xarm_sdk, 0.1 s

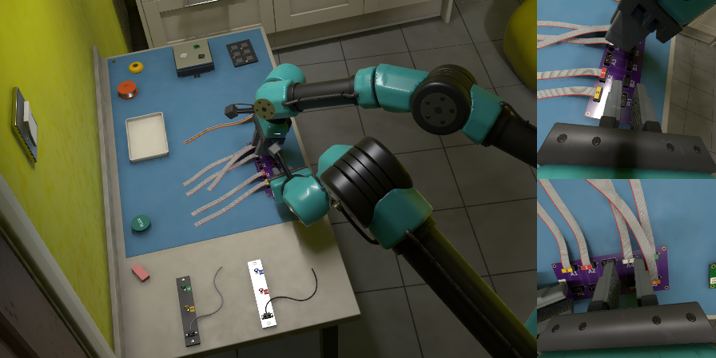R 860 -22 46, 20 31 -93, 84 -54 0, 22. L 765 12 39, 76 -43 -49, -48 -88 2, 15. Camera 83 719 1247, 45 -44 -78, -76 -64 -8
right.set_servo_cartesian([859.9, -22.0, 45.8, -179.8, -21.8, 57.1])
right.set_gripper_position(197)
left.set_servo_cartesian([765.3, 12.3, 38.9, 177.5, -60.5, -26.4])
left.set_gripper_position(140)

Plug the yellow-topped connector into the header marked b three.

right.set_servo_cartesian([837.3, 5.0, 46.8, -179.7, -21.8, 57.1])
left.set_servo_cartesian([758.5, 15.1, 38.7, 172.5, -61.7, -14.5])
left.set_gripper_position(4)
